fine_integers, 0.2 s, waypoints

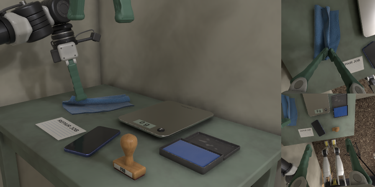R 512 -24 283, 0 0 -100, 0 -100 0, 124. L 649 263 43, 16 -14 -98, -46 -89 5, 1. Camera 206 -439 292, 67 68 -29, 71 -70 0
51203,-2426,28308,-31414,20,-8,12400,64862,26278,4277,29434,-7053,2915,135

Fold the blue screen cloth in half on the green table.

51212,-2428,28304,-31412,18,-14,12400,64676,26049,3061,29675,-6203,2853,0
